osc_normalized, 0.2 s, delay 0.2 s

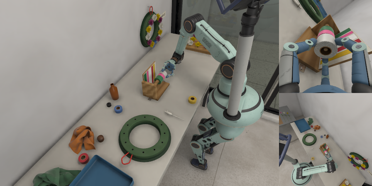R 422 26 945, 3 100 -7, 91 0 42, 49, tips 0 -31 146, 29 17 146, -29 16 146. Base. Camera -64 991 1805, 43 -57 -69, -84 -53 -9

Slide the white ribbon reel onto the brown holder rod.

[-0.002, 0.052, -0.001, 0.000, 0.000, 0.000, 0.52, 0.000, 0.000, 0.000, 0.000, 0.000, 0.000, 0.000, 0.000, 0.000, 0.000, 0.000, 0.000]
